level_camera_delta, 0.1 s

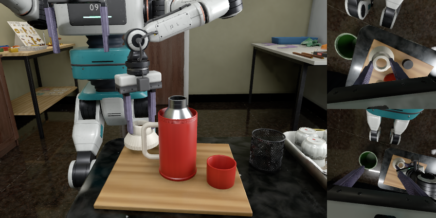R -233 56 708, 0 100 0, 100 0 4, 128. L -75 295 697, 0 100 -1, 89 0 46, 61. Base. Camera 391, -1 32 95, 100 2 0

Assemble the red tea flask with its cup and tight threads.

L514452504501472501491 B500500500
